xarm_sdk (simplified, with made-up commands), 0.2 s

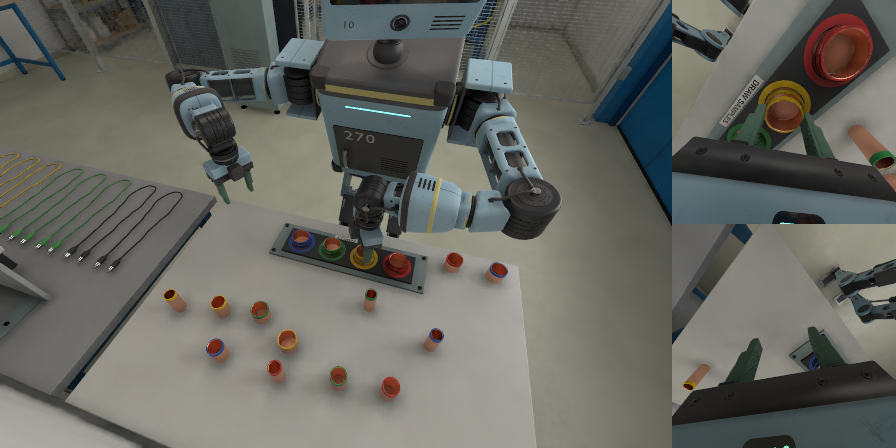R 366 -332 148, -1 0 -100, -87 49 1, 65. L 383 43 51, 0 -1 -100, 87 49 0, 49. Base. Camera 876 118 727, -63 -20 -75, -30 95 0
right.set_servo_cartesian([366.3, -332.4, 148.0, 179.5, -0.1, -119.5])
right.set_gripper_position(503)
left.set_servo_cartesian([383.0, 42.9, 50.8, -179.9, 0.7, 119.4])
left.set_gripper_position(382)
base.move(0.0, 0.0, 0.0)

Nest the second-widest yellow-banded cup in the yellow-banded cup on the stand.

right.set_servo_cartesian([366.1, -332.4, 147.8, 179.5, -0.1, -119.6])
left.set_servo_cartesian([383.0, 42.9, 48.0, -179.9, 0.7, 119.4])
left.set_gripper_position(310)
base.move(0.1, 0.0, 0.0)
